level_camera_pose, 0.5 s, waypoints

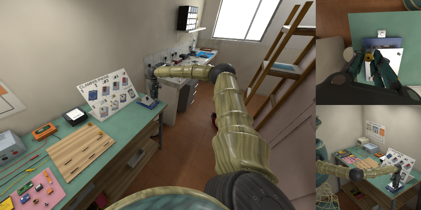R -34 567 836, 1 100 0, -80 1 -60, 22. Base. Camera 634, 0 62 78, 100 0 0
R492642459501600500420501440022 B500500500

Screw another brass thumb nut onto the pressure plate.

R492644459501600500408501461013
